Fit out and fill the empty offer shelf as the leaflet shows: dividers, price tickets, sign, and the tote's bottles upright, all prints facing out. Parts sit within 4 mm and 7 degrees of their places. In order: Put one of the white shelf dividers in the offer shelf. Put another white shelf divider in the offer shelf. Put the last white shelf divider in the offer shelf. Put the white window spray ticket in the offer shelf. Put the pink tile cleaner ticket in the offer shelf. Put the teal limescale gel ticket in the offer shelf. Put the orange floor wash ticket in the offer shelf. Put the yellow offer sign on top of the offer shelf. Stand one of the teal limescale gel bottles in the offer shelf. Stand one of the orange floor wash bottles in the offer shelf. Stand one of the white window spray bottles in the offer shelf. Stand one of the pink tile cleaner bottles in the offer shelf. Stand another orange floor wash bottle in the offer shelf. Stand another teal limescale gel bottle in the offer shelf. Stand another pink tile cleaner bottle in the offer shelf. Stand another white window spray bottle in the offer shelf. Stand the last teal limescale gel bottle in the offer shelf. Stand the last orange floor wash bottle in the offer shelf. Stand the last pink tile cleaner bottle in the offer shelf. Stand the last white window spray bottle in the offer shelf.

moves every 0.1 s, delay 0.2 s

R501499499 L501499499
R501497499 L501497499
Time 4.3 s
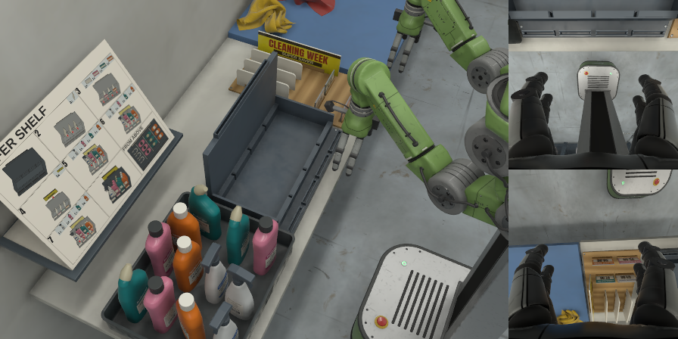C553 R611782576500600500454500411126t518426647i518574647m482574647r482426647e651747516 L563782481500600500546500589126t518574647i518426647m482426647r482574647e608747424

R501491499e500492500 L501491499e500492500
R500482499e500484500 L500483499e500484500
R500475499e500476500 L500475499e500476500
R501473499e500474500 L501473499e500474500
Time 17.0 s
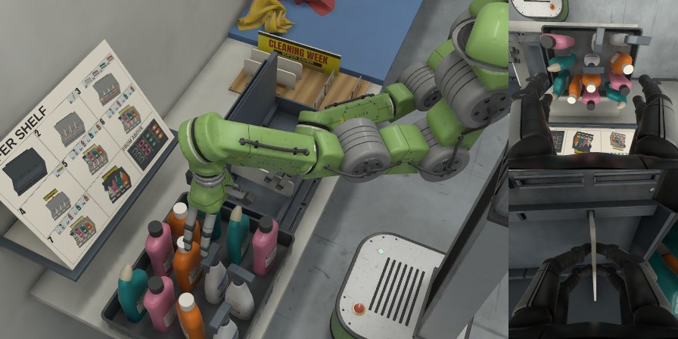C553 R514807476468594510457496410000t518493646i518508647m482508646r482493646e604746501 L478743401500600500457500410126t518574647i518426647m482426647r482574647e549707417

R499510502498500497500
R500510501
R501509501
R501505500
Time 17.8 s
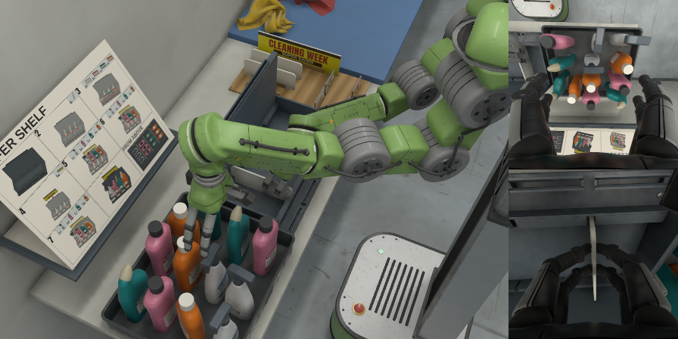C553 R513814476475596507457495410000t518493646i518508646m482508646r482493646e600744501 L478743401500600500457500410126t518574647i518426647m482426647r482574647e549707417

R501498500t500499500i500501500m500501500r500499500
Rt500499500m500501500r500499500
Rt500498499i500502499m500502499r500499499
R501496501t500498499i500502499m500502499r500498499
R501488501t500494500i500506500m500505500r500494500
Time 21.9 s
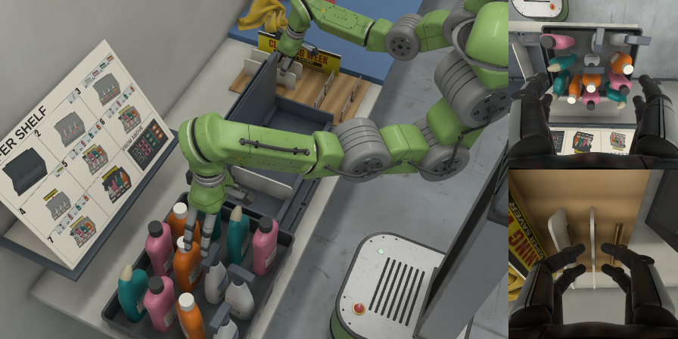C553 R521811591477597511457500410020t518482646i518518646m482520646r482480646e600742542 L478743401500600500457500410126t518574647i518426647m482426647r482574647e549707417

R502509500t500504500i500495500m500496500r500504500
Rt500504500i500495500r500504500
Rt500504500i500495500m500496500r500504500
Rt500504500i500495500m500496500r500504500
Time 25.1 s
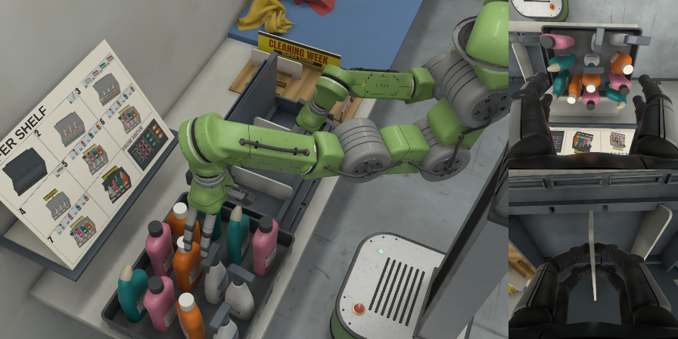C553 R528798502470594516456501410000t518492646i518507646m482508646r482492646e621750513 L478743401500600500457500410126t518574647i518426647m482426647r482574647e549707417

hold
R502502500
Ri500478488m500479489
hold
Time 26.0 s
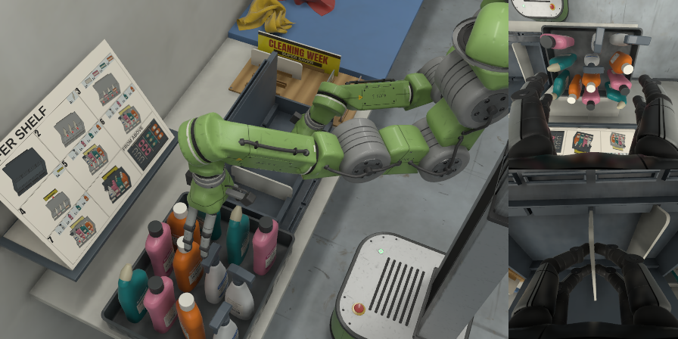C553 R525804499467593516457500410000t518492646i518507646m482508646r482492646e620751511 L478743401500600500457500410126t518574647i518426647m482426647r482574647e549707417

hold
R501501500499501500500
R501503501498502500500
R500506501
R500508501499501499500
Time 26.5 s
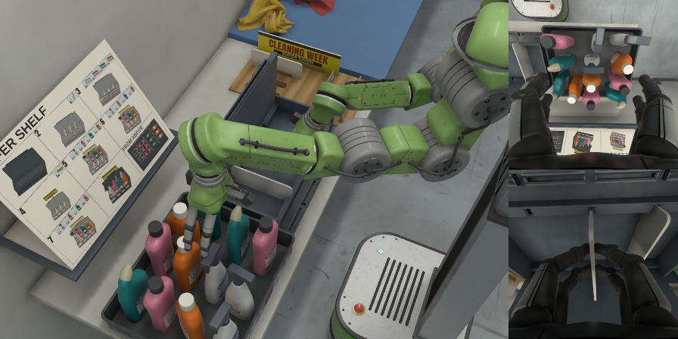C553 R525804499467593515456499410000t518492646i518507646m482508646r482492646e620751511 L478743401500600500457500410126t518574647i518426647m482426647r482574647e549707417

R501508500499500498500
R502507500499500497500
R501508501498500496500
R499508502497500495500
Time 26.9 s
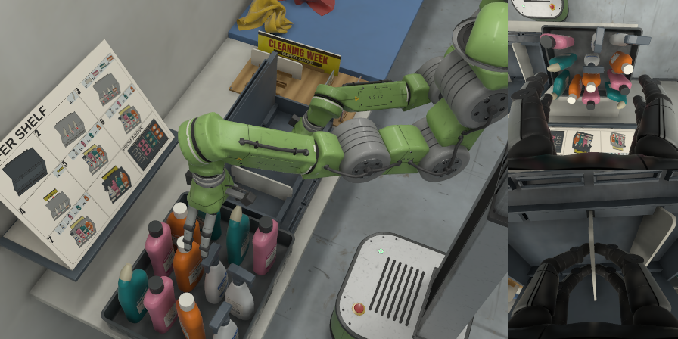C553 R525808499469594514455499411000t518492646i518507646m482508646r482492646e619751511 L478743401500600500457500410126t518574647i518426647m482426647r482574647e549707417

R499509502497500496500
R500510502499500497500
R500510501
R500509500
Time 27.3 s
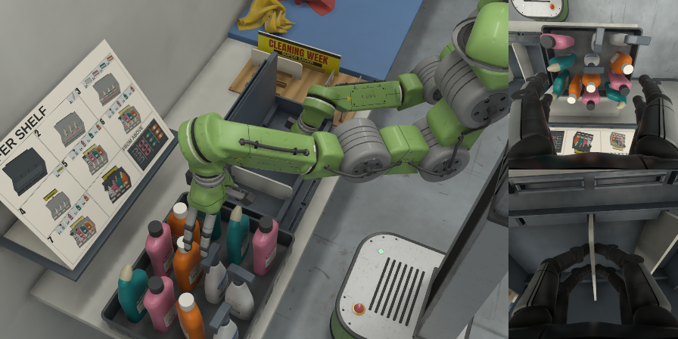C553 R524812499475596511455499411000t518492646i518507646m482508646r482492646e615750511 L478743401500600500457500410126t518574647i518426647m482426647r482574647e549707417

hold
R501501500
R502501501499500500500
hold
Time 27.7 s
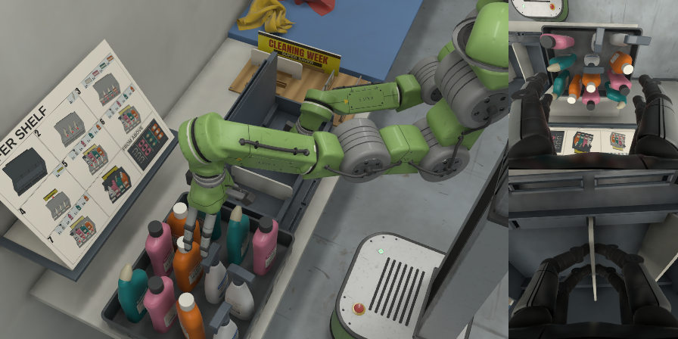C553 R524815499476596511455499411000t518492646i518507646m482508646r482493646e614750511 L478743401500600500457500410126t518574647i518426647m482426647r482574647e549707417

hold
R501500500t500511495i500482491m500484492r500517492
Rt500504499i500494498m500494498r500506498
R501499500t500499500i500501500m500501500r500499500
Rt500499500i500501500m500501500r500499500
Rt500498499i500502499m500501499r500498499
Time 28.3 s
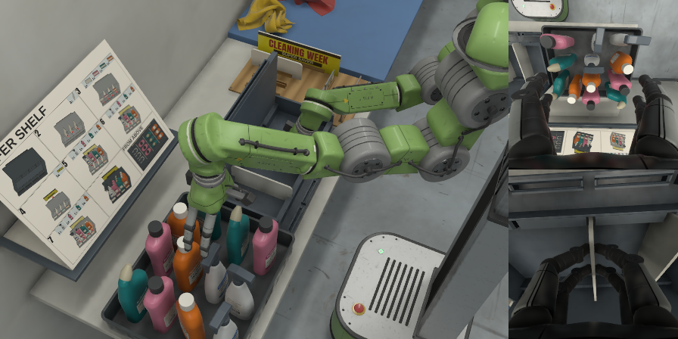C553 R524815499476597511455499411001t518491646i518508646m482508646r482492646e614750511 L478743401500600500457500410126t518574647i518426647m482426647r482574647e549707417

R501497501t500498500i500502500m500502500r500498500
R502487501t500494500i500507500m500506500r500494500
R502476503t500489500i500512500m500512500r500488500
R503467514t500490500i500512500m500511500r500489500
R503463528
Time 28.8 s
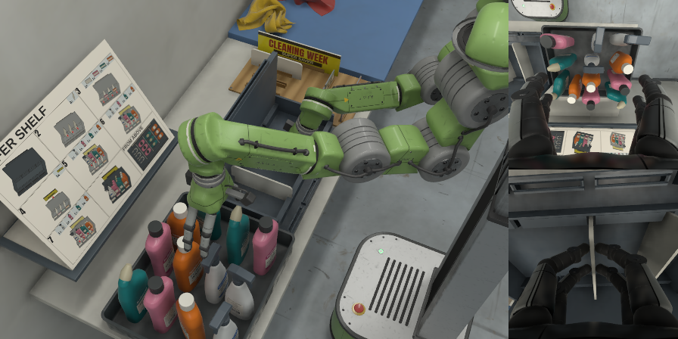C553 R524813500476597510455499411008t518487646i518511646m482512646r482488646e614750511 L478743401500600500457500410126t518574647i518426647m482426647r482574647e549707417

R505468545501499500500
R506477558
R508487566
R508494567501500499500
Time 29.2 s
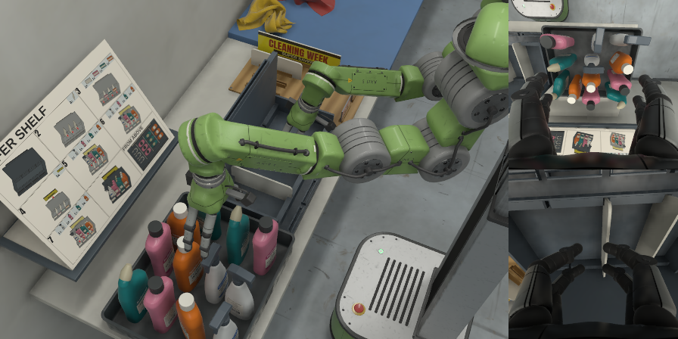C553 R525800507476596510455498411028t518478646i518522646m482522646r482478646e616749514 L478743401500600500457500410126t518574647i518426647m482426647r482574647e549707417

R508501567
R507504567
R507506568
R506506568501500500500
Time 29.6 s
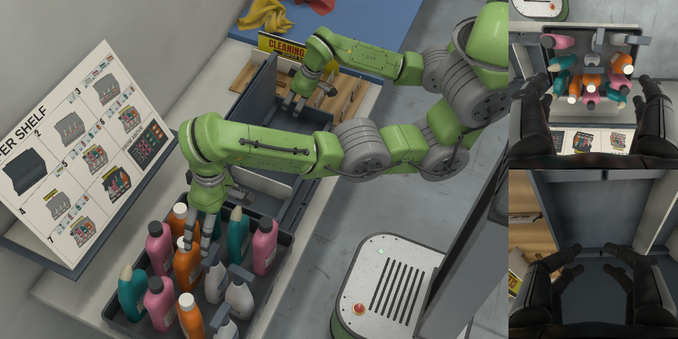C553 R528796536476597510456499410029t518477646i518523646m482523646r482478646e618749520 L478743401500600500457500410126t518574647i518426647m482426647r482574647e549707417

R502508567
R499511567
R497513567501500500500
R496514566
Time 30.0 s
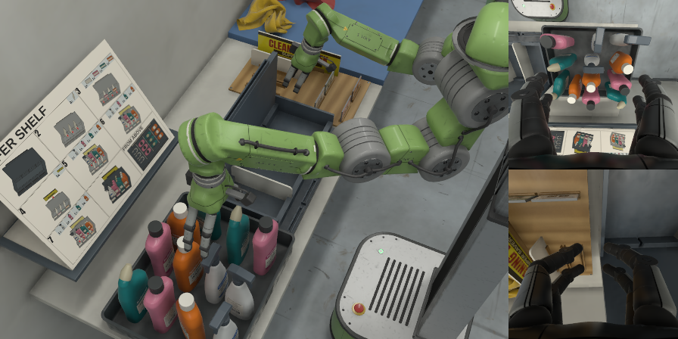C553 R530799564477597510457499410029t518477646i518523646m482523646r482478646e615748528 L478743401500600500457500410126t518574647i518426647m482426647r482574647e549707417

R496513562
R496513555
R498510541
R499507528
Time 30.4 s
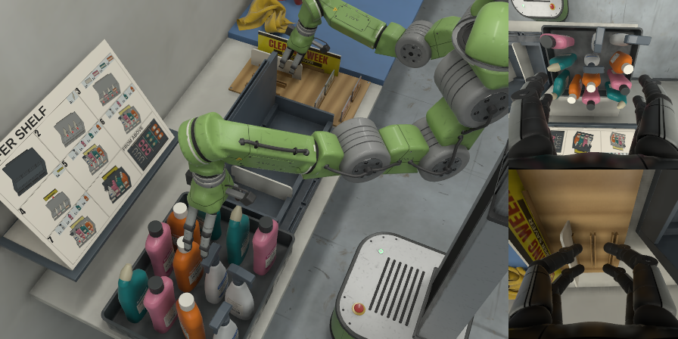C553 R528804587477597510457499410029t518477646i518523646m482523646r482478646e606744540 L478743401500600500457500410126t518574647i518426647m482426647r482574647e549707417

R500504514
hold
hold
hold
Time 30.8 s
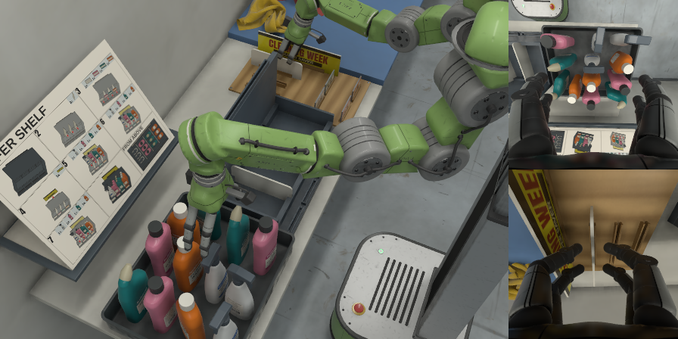C553 R527808603477597511457500410029t518477646i518523646m482523646r482478646e602740548 L478743401500600500457500410126t518574647i518426647m482426647r482574647e549707417

hold
hold
R501504501t500504500i500496500m500496500r500504500
R500509501
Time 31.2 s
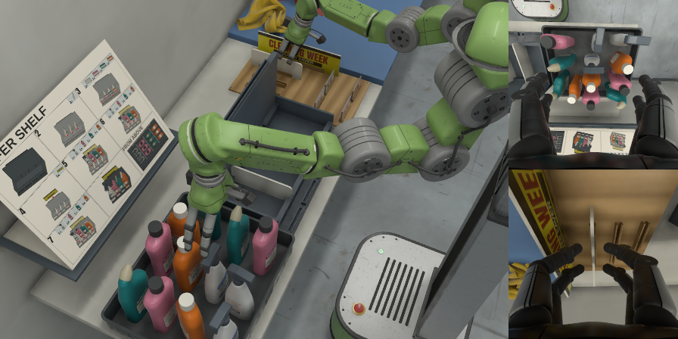C553 R527808603477597511457500410029t518477646i518523646m482523646r482478646e602740548 L478743401500600500457500410126t518574647i518426647m482426647r482574647e549707417

R500515500t500504500i500496500m500496500r500504500
R501517500t500504500i500496500m500496500r500504500
R502516500t500504500i500496500m500496500r500504500
R501511500t500504500i500496500m500496500r500504500
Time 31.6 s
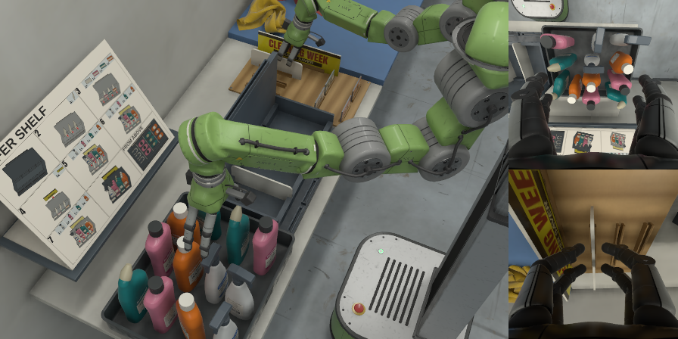C553 R526812604477597511457500410022t518481646i518520646m482519646r482481646e601740549 L478743401500600500457500410126t518574647i518426647m482426647r482574647e549707417

R501506499t500504500i500496500m500496500r500504500
Rt500504500i500496500m500496500r500504500
Rt500504500i500496500m500496500r500504500
Rt500504500i500496500m500496500r500504500
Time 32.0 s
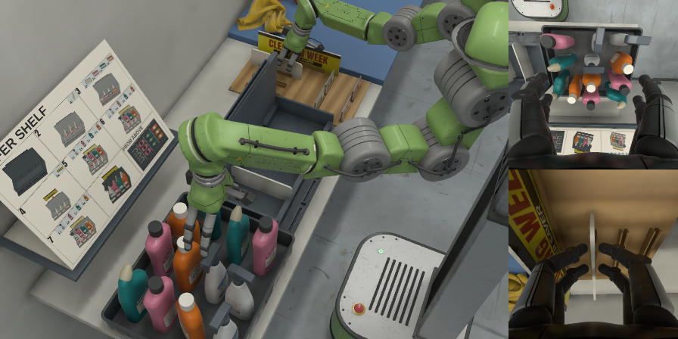C553 R526817603477597511457500410013t518486646i518515646m482515646r482485646e600740549 L478743401500600500457500410126t518574647i518426647m482426647r482574647e549707417

Rt500504500i500496500m500496500r500504500
Rt500504500i500495500m500496500r500504500
Rt500499500i500495500m500495500r500505500
Rt500501500i500499500m500499500r500501500
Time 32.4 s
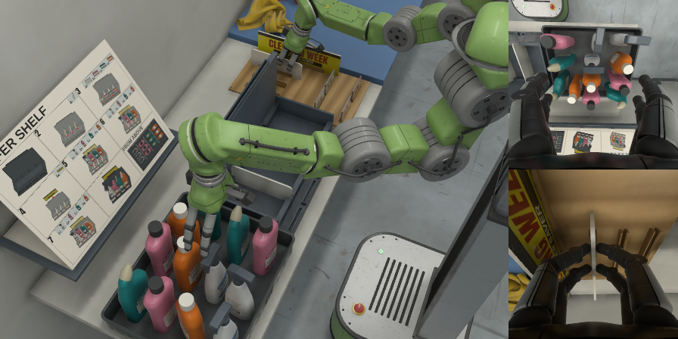C553 R526817603477597511457500410004t518491646i518511646m482510647r482490646e600740549 L478743401500600500457500410126t518574647i518426647m482426647r482574647e549707417

R502498500t500507497i500492496m500491496r500509496
R502491500t500514494i500484491m500484491r500517491
R502482499t500517491i500478487m500477487r500523487
R506472491t500515492i500478488m500478488
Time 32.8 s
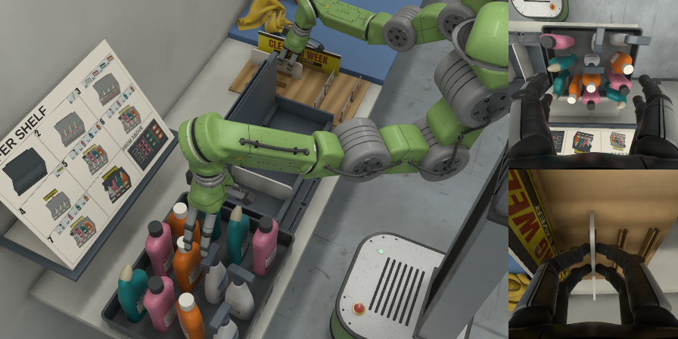C553 R527817603477597511457500410002t518491647i518509647m482509647r482491647e600740549 L478743401500600500457500410126t518574647i518426647m482426647r482574647e549707417

R513468481i500479489m500479489
R522469468r500521489
R528473458
R533480452
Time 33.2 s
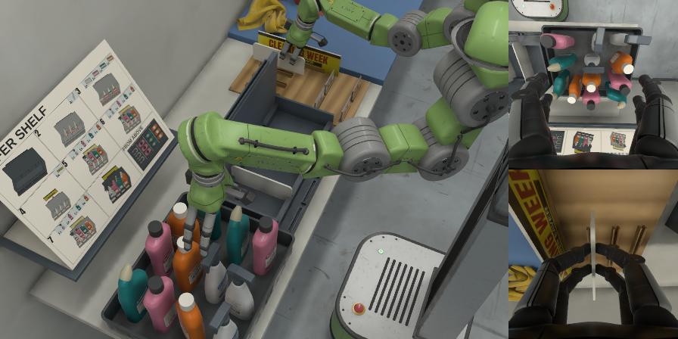C553 R528809601477597511457500410000t518493646i518508646m482508646r482492646e605742545 L478743401500600500457500410126t518574647i518426647m482426647r482574647e549707417

R534487451
R533493449
R530496446
R522497443
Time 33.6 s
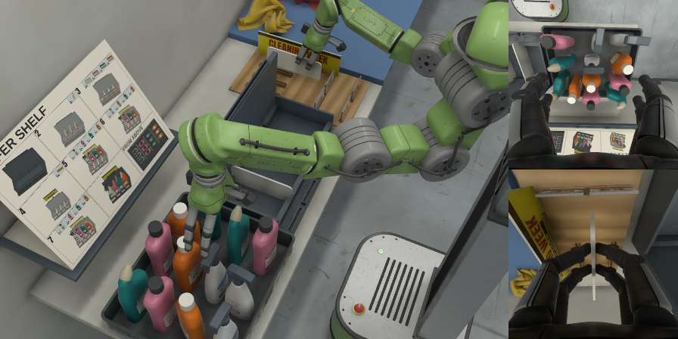C553 R541799581476596512456500410000t518493646i518508646m482508646r482492646e619748531 L478743401500600500457500410126t518574647i518426647m482426647r482574647e549707417

R514497440
R502496439
R493496440
R484497441
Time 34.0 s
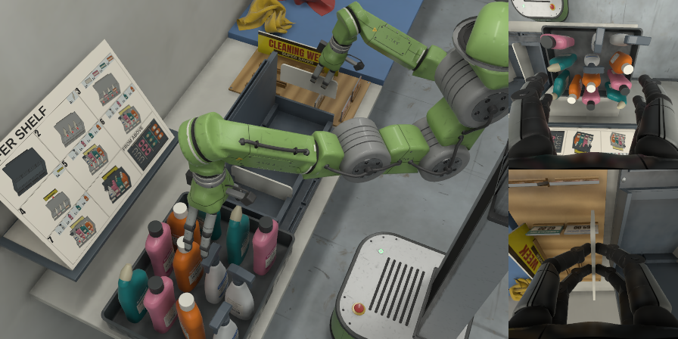C553 R549797561476596512456500410000t518493646i518508646m482508646r482492646e634751520 L478743401500600500457500410126t518574647i518426647m482426647r482574647e549707417

R479499444500499501500
R477507452501499504500
R478514462502500506500
R485518475502500507500
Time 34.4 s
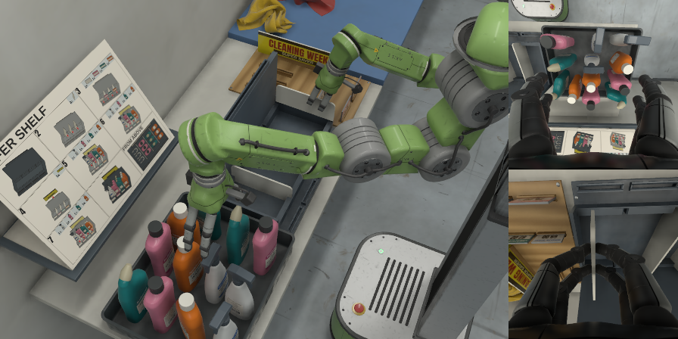C553 R544796534476596513457501410000t518493646i518508646m482508646r482492646e634751518 L478743401500600500457500410126t518574647i518426647m482426647r482574647e549707417

R492516487501500506500
R498511495500499504500
hold
R501500500500500501500
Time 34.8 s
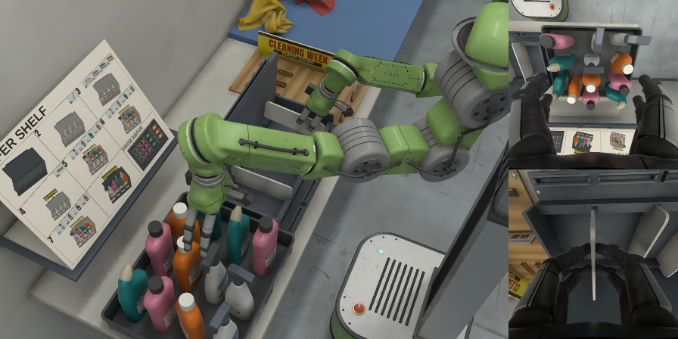C553 R537802523469594516456501410000t518493646i518508646m482508646r482492646e633753517 L478743401500600500457500410126t518574647i518426647m482426647r482574647e549707417

hold
hold
R500503501500499500500
R499505502
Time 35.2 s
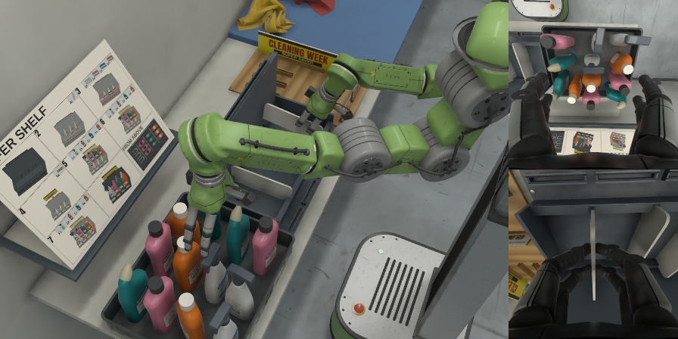C553 R536803522468593516457500410000t518493646i518508646m482508646r482492646e633753517 L478743401500600500457500410126t518574647i518426647m482426647r482574647e549707417

R500507502
R500508501499500499500
R501508500499500498500
R501507500499500497500
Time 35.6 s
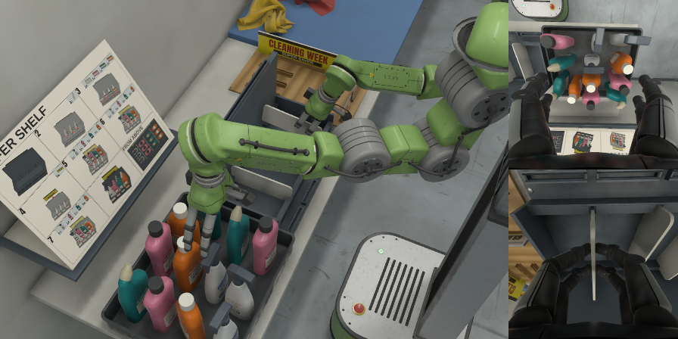C553 R536805523468593515457500410000t518493646i518508646m482508646r482492646e633753517 L478743401500600500457500410126t518574647i518426647m482426647r482574647e549707417

R501508501498500496500
R499508502497500495500
R498509502498500496500
R499510501499500497500
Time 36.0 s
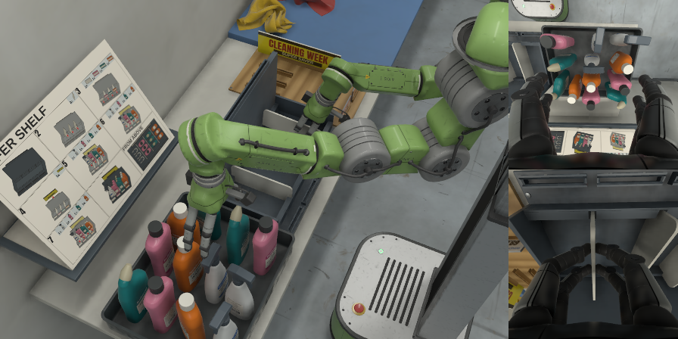C553 R536808523471595514457501410000t518493646i518508646m482508646r482492646e630754517 L478743401500600500457500410126t518574647i518426647m482426647r482574647e549707417

R500510501
R501509501
R501505500
hold
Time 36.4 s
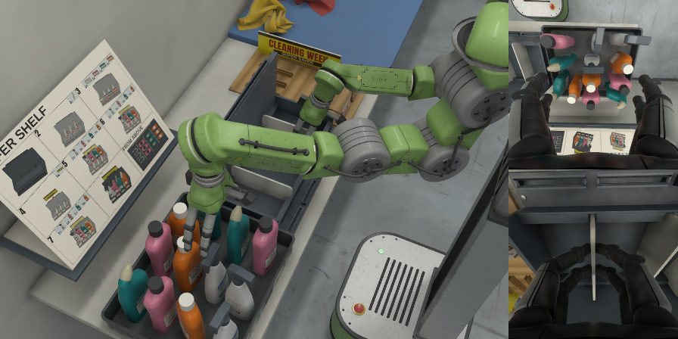C553 R535813523477597512457501410000t518493646i518508646m482508646r482492646e627753517 L478743401500600500457500410126t518574647i518426647m482426647r482574647e549707417

hold
hold
Rt500511495i500484493m500484493r500517492
R501500501t500504499i500494498m500494498r500506498
Rt500499500i500501500m500501500r500499500
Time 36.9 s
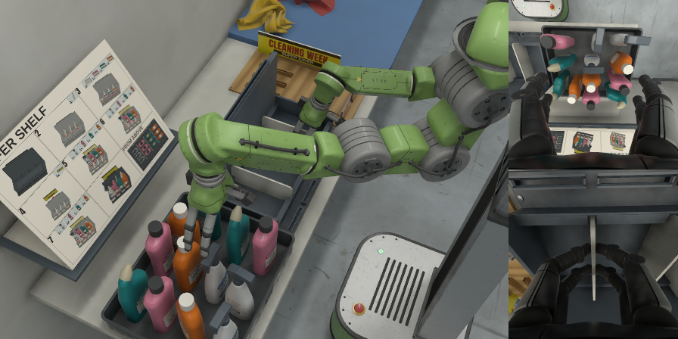C553 R535815523477597512457501410000t518493646i518508646m482508646r482492646e627754517 L478743401500600500457500410126t518574647i518426647m482426647r482574647e549707417

R501500501t500499500m500501500r500499500
R501499501t500498499i500501499m500502499r500498499
R501497501t500498500i500502500m500502500r500498500
R501488501499499500500t500494500i500506500m500506500r500494500
R502477502499497500500t500489500i500511500m500511500r500489500
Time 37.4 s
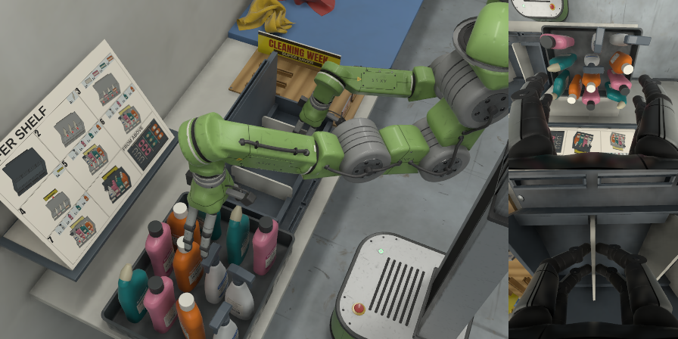C553 R535814523477597512457501410003t518491646i518510646m482510646r482490646e627754517 L478743401500600500457500410126t518574647i518426647m482426647r482574647e549707417

R504467509499488498500t500489500i500511500m500511500r500489500
R507464517499478496500
R510468528499470495500
R513477536499466494500
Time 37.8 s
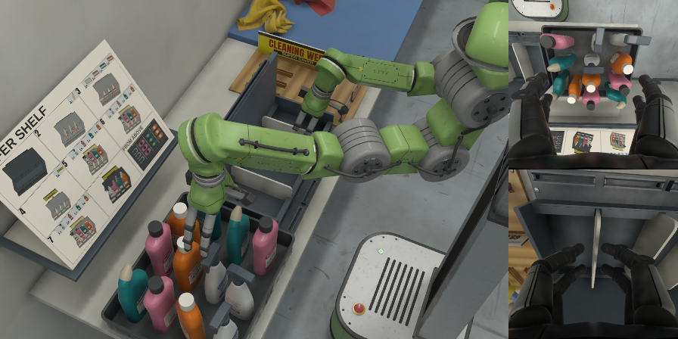C553 R536804525477597508468500405025t518479646i518520646m482520646r482480646e627752517 L478743401500600500457500410126t518574647i518426647m482426647r482574647e549707417

R514486542500464494500
R516493546501462494500
R517501547502462494500
R517507546503463494500
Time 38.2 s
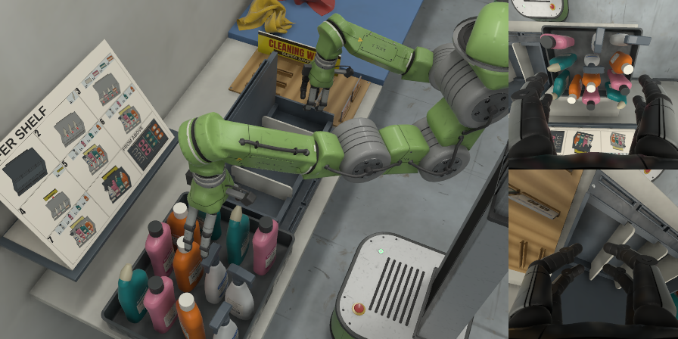C553 R541796540483599497516500401029t518478646i518523646m482523646r482478646e625749521 L478743401500600500457500410126t518574647i518426647m482426647r482574647e549707417

R517515545504464494500
R516520543504464495500
R513526534505465496500
R510528525505469497500
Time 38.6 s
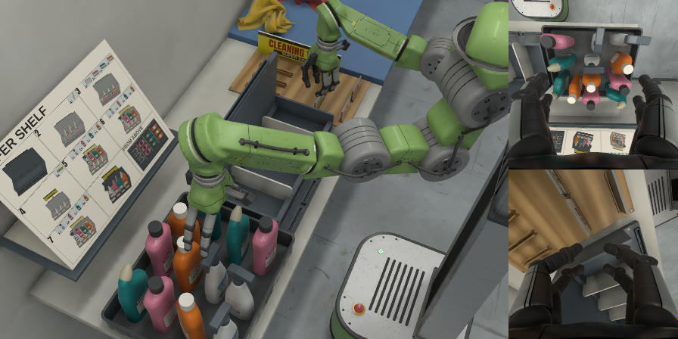C553 R548800558494600494563499423029t518478646i518523646m482523646r482478646e621745526 L478743401500600500457500410126t518574647i518426647m482426647r482574647e549707417

R506525515504476498500
R504519508503484499500
R502510503502492500500
hold
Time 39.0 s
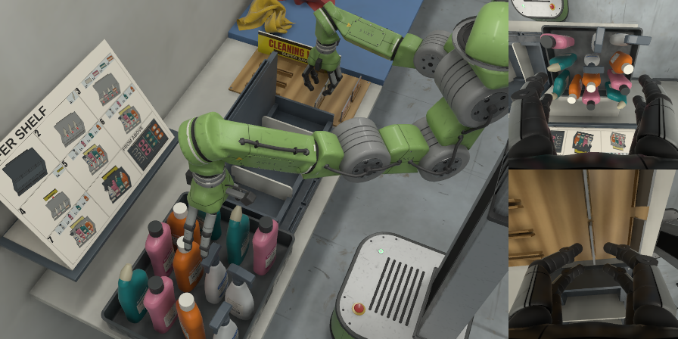C553 R551810567500600497587499451029t518478646i518523646m482523646r482478646e618745530 L478743401500600500457500410126t518574647i518426647m482426647r482574647e549707417

R501500500501500500500
hold
hold
R501504500t500502500i500498500m500498500r500502500
